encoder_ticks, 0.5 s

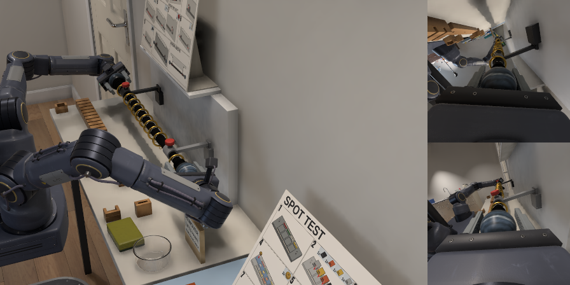R joints 49 45 20 73 43 105 69, 466 -307 148, -1 100 0, 97 1 -23, 70. L joints 73 64 73 74 10 92 -128, 460 317 147, 2 -100 0, 88 1 47, 59. Torso joints 406. Base. Camera 31 -1609 954, 33 82 -47, 92 -38 -2
2603,2562,2274,2875,2541,3244,2831,70,2882,2772,2874,2888,2160,3092,597,59,406,0,0,2048

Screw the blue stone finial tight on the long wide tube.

2619,2567,2301,2875,2528,3237,2648,51,2852,2720,2776,2881,2235,3117,882,70,406,0,0,2048
